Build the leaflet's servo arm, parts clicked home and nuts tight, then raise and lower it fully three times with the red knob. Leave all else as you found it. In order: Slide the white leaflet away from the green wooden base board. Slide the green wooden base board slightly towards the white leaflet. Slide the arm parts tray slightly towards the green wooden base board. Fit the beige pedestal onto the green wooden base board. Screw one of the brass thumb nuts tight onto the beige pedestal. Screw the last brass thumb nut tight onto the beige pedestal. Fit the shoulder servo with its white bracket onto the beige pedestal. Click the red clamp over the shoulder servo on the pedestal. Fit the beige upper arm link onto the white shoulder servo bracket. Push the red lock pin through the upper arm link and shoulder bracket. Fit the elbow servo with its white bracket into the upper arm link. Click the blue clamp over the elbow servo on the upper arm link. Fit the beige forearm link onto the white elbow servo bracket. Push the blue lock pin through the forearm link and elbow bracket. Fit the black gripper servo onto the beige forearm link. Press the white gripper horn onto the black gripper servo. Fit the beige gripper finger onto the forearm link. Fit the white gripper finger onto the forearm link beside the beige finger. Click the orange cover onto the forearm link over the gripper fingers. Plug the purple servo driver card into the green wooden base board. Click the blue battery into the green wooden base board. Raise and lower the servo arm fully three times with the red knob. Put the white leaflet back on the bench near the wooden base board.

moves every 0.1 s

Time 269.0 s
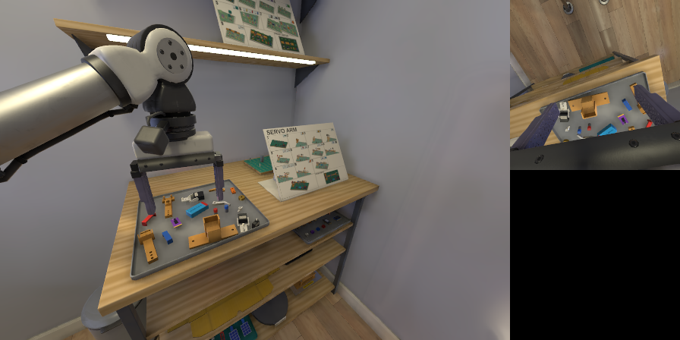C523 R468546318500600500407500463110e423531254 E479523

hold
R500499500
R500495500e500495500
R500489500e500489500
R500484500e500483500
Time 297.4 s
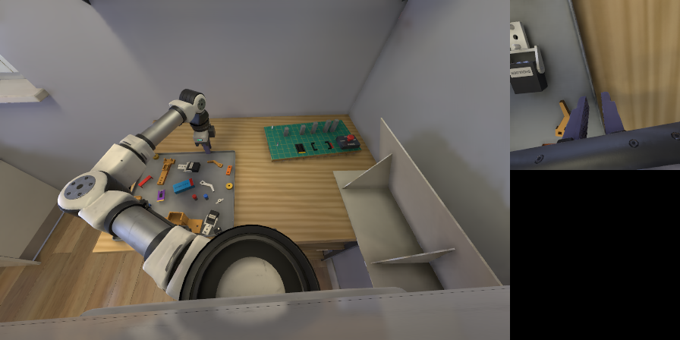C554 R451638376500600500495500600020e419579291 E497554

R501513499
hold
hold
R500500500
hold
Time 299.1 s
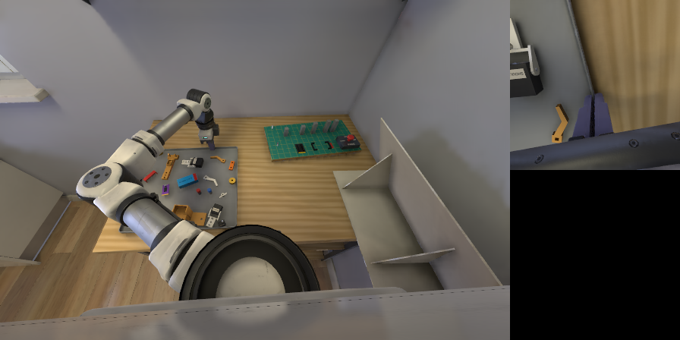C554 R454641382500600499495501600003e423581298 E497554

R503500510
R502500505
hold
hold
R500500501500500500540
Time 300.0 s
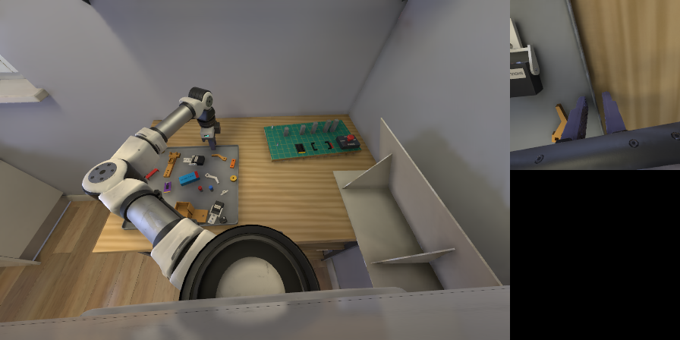C554 R454641384500600500495500600030e424580300 E497554

R499500500500500500533
hold
hold
R500499500
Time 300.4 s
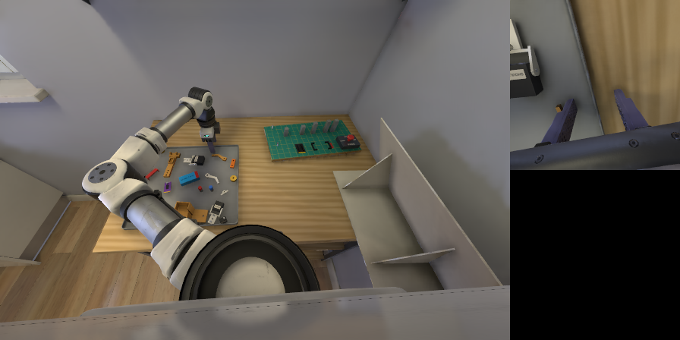C554 R454641384500600500495500600055e424580300 E497554

R500493500
R500486499500501500500
R499479492500505500500
R497475482500511500500
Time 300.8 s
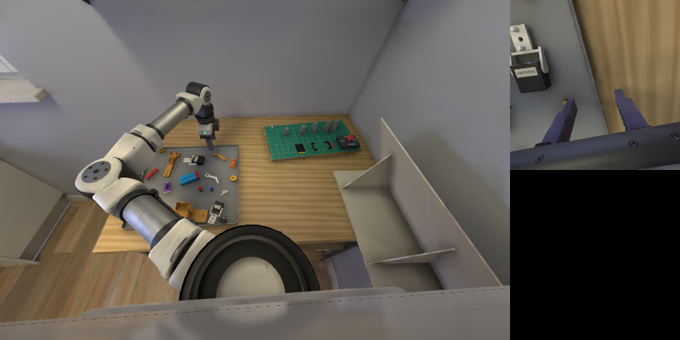C554 R454634382500600500500500600055e423578299 E497554

R494474465500521500500e482491469
R492476451500530500500e478494458
R491481442500536500500
R491485439499538500500
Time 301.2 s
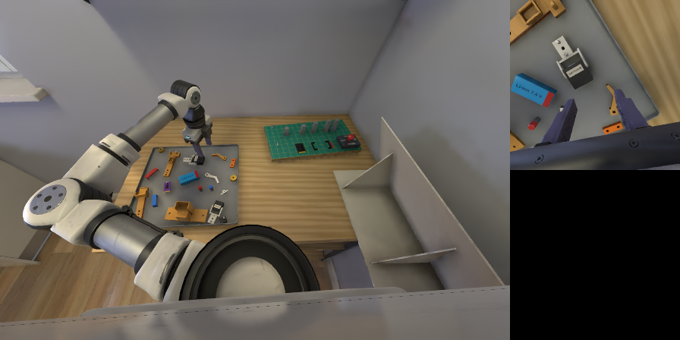C554 R451625363499600501541499591055e415574284 E497554

R490489437499539500500
R490490437499539500500
R490491436499539500500
R490492437499539500500e494505437
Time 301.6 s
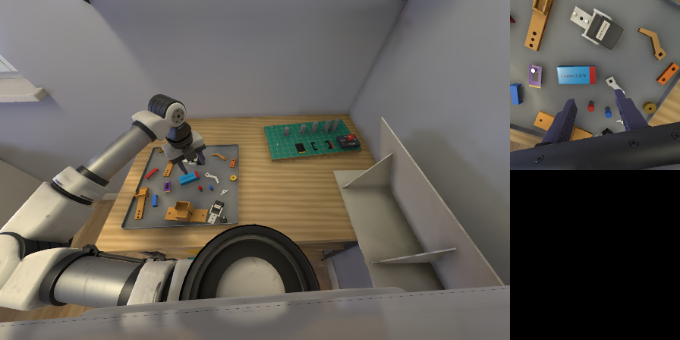C554 R447620337499600501583500556055e410573259 E497554

R490493437499539500500e500495433
R490496439499538500500e505490432
R491501445499533500500e509495438
R493506455499528500500
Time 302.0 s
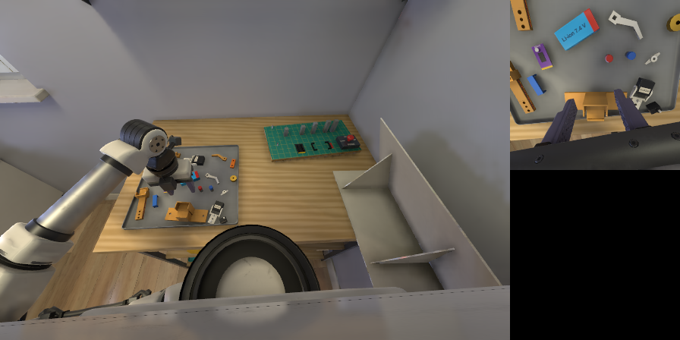C554 R443620314499600502599501510055e411572233 E497554

R495510468499520500500
R497511481499512500500
R498508491499505500500
R499503497499502500500
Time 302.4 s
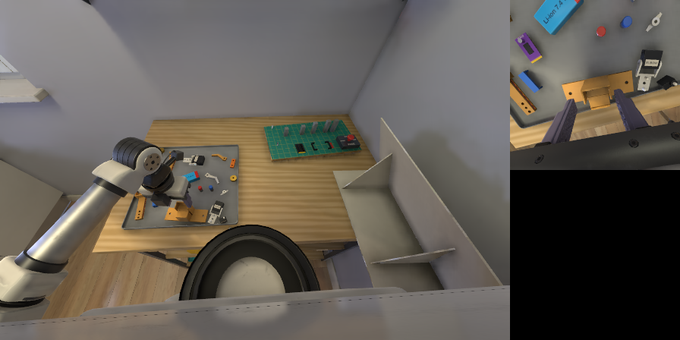C554 R442623307499600501600501495055e414575222 E497554

hold
hold
R501505500
R502510500499500499500
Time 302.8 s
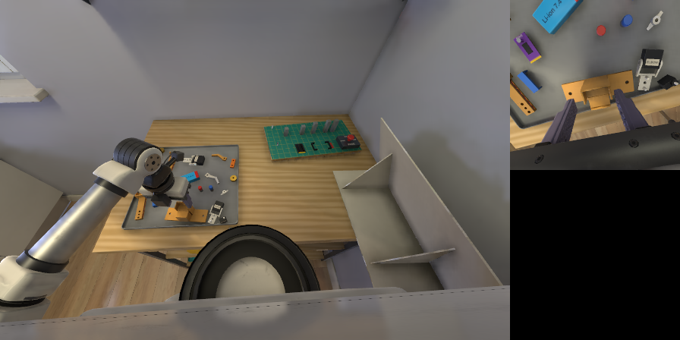C554 R442625307499600501600501494055e414575222 E497554

R502515500
R502516500500501499500
R501515500
R500512500
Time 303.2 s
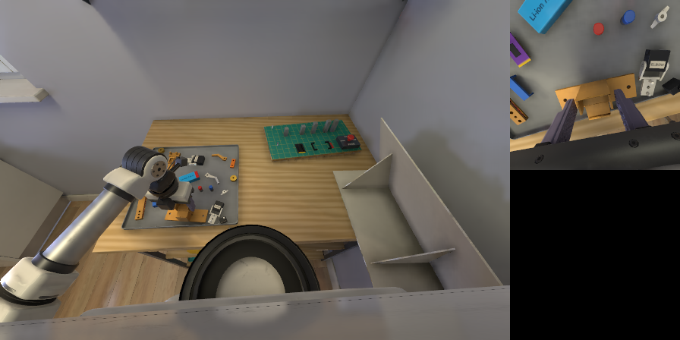C554 R443631307500600500600500493055e414578222 E497554

R500507500
hold
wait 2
R500500500500500500460
R500500500500500500460
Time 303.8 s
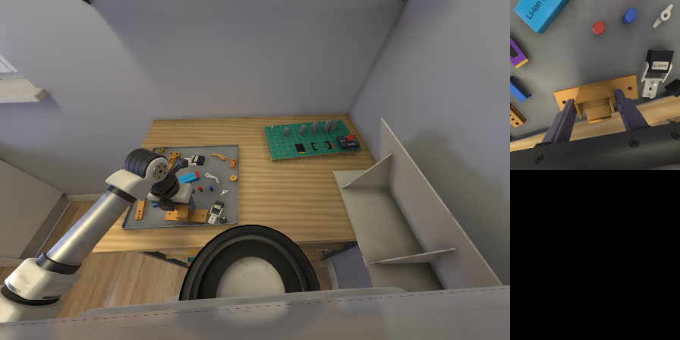C554 R443632307500600501600500493055e414579221 E497554

R500500500500500500460
R500500500500500500460
R500500500500500500490
R500500500500500500490
R500497500500500500490
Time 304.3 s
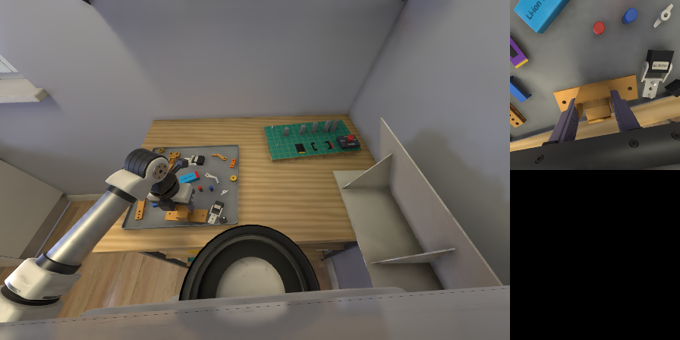C554 R443632307500600501600500493044e414579221 E497554

R500490500
R503482503500498500500
R507474508500495500500
R516471519500490500500
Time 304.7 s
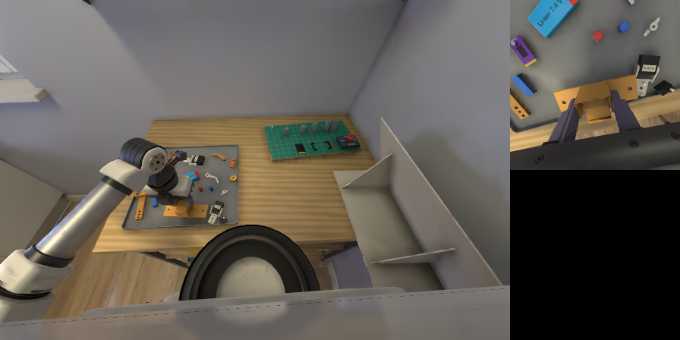C554 R445624309500600501600500498044e413575224 E497554

R528474533500482500500
R538480544500476500500
R542486549500473500500
R543491549500473500500
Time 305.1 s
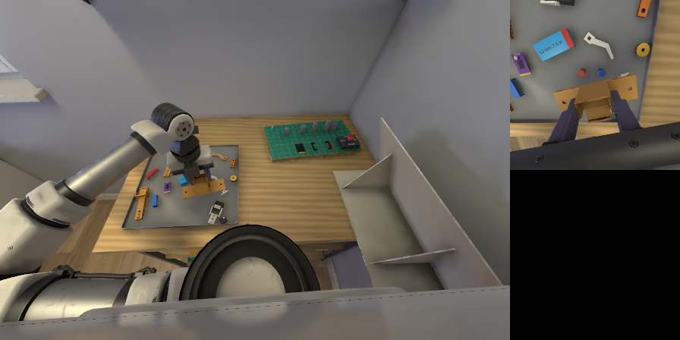C554 R459616326500600500595500531044e410566248 E497554

R543495549500472499500
R544497549501472499500e514489571
R543498549501472500500e518491567
R543498549501472500500
